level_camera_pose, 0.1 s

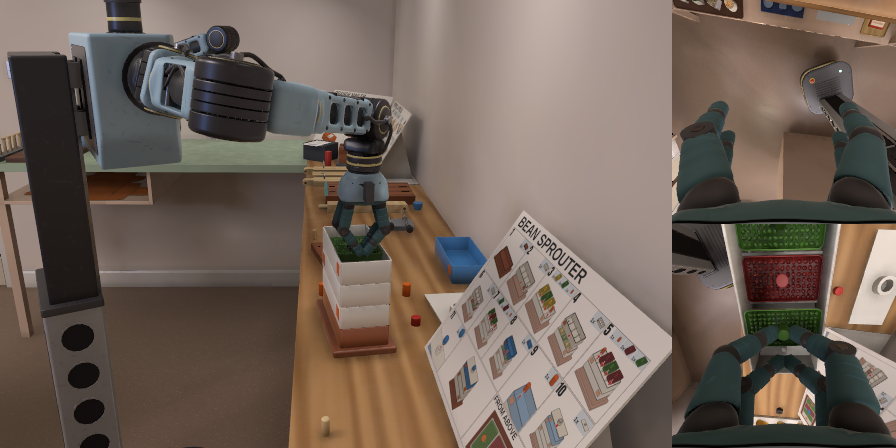R 48 352 916, -1 100 -1, 99 1 17, 7, tips 19 -12 131, 19 12 131, -19 6 130, -19 -5 130. L -290 241 1517, 0 100 0, 16 0 -99, 112, tips 19 66 131, 19 -66 131, -19 -66 131, -19 66 131. Base. Camera 543, 0 32 95, 100 -1 0
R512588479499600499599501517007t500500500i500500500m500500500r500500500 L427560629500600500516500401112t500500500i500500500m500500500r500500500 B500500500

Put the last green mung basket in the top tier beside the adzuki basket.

R512592479499600500599501517000t500507497i500488495m500491496r500509496
